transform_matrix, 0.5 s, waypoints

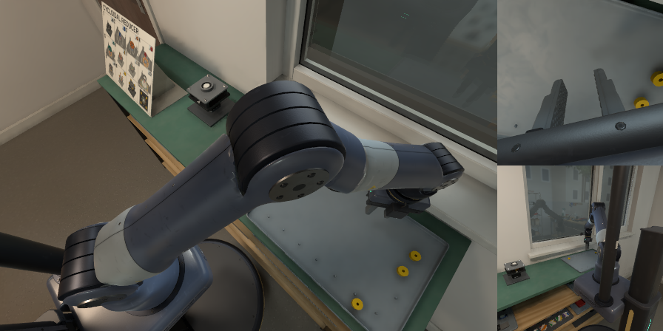R 559 -297 96, -1 0 -100, 52 -86 0, 35. Base. Camera 207 -234 691, 32 40 -86, 70 -71 -7
matrix: 0.857 0.516 -0.006 0.559 0.516 -0.857 0.000 -0.297 -0.005 -0.003 -1.000 0.096; gripper: 0.035
base: 0.000 0.000 0.000

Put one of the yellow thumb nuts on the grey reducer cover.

matrix: 0.840 0.543 -0.002 0.559 0.543 -0.840 -0.003 -0.435 -0.003 0.001 -1.000 0.063
